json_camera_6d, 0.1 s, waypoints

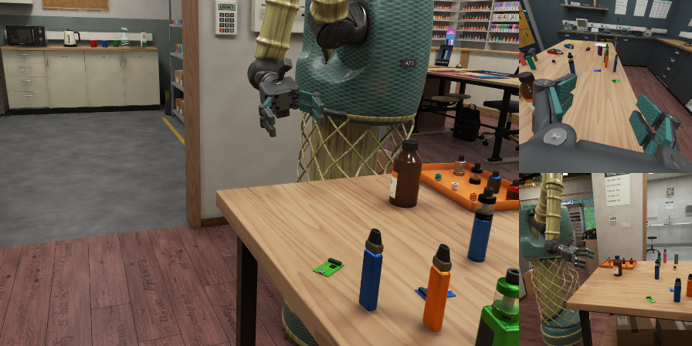R 78 -112 976, 28 58 -77, -96 24 -16, 96. Camera 356, 3 -95 -30
{"arm": {"position": [0.078, -0.112, 0.976], "rotation": [-0.088, -0.778, -0.622, -0.957, 0.239, -0.164], "gripper": 0.096}}

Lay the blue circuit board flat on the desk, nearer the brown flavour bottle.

{"arm": {"position": [0.090, -0.098, 0.953], "rotation": [-0.063, -0.758, -0.649, -0.961, 0.223, -0.166], "gripper": 0.096}}
